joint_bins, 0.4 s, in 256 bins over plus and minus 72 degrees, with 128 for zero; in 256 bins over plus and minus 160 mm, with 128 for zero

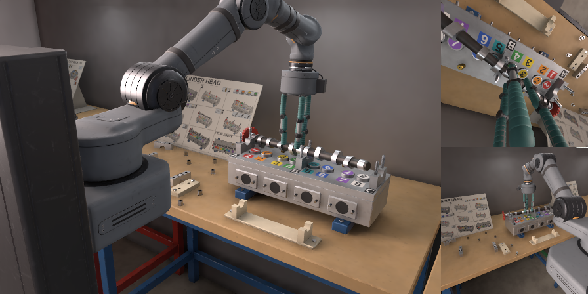R joints -9 20 51 63 -27 84 75, 648 -77 994, -10 -3 -99, -94 33 8, 46. Torso joints 821. Base. Camera -318 -538 1359, 75 56 -34, 60 -80 0

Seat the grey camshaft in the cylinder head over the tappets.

125 132 129 134 132 118 131 91 128 128 128 128
